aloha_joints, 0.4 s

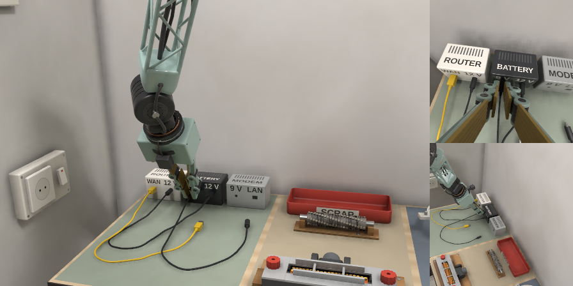R joints 40 63 86 106 -26 117, 699 -758 55, 0 -55 -83, -100 1 -1, 11. Torso joints 147. Camera 292 296 525, 29 -91 -29, -96 -29 -4
[0.706, 1.091, 1.505, 1.856, -0.456, 2.041, 0.06, 0.147]

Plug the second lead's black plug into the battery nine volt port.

[0.708, 1.094, 1.487, 1.929, -0.465, 1.962, 0.17, 0.147]
